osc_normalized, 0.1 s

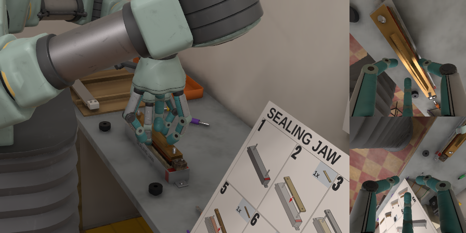R 353 -73 199, 0 0 -100, 97 24 0, 41, tips 0 -29 146, 25 14 146, -25 14 147. L 398 182 61, -1 0 -100, 98 21 -1, 51, tips 0 34 147, 28 -17 147, -30 -17 146. Base. Camera 132 -972 688, 24 86 -44, 97 -25 4

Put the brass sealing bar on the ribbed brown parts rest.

[0.000, 0.000, 0.000, 0.000, 0.000, 0.000, 0.42, 0.000, 0.000, 0.000, 0.000, 0.000, 0.000, 0.000, 0.000, 0.000, 0.000, 0.000, 0.000, 0.000, 0.000, 0.000, 0.34, 0.000, 0.000, 0.000, -0.008, 0.005, 0.000, 0.007, 0.004, 0.000, 0.000, 0.000, 0.000]
